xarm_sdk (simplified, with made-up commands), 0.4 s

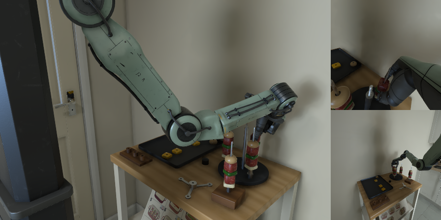R 684 -138 140, -7 34 -94, 98 21 1, 28, tips 19 23 149, 19 88 150, 8 53 81, -14 50 72. Base. Camera -253 -614 584, 65 69 -32, 73 -69 -1
arm.set_servo_cartesian([684.1, -138.2, 139.5, 179.5, -20.0, 102.4])
arm.set_gripper_position(206)
arm.move_thumb(19.2, 23.3, 148.9)
arm.move_index(19.4, 88.0, 150.0)
arm.move_middle(8.0, 52.5, 81.1)
arm.move_ring(-13.6, 50.3, 71.5)
base.move(0.0, 0.0, 0.0)

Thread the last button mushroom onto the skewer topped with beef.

arm.set_servo_cartesian([685.5, -144.2, 143.8, 179.5, -20.0, 102.4])
arm.set_gripper_position(208)
arm.move_thumb(19.3, 23.3, 148.9)
arm.move_index(19.3, 88.6, 149.9)
arm.move_middle(8.0, 52.1, 88.5)
arm.move_ring(-13.6, 48.6, 78.9)
base.move(0.1, 0.0, 0.0)
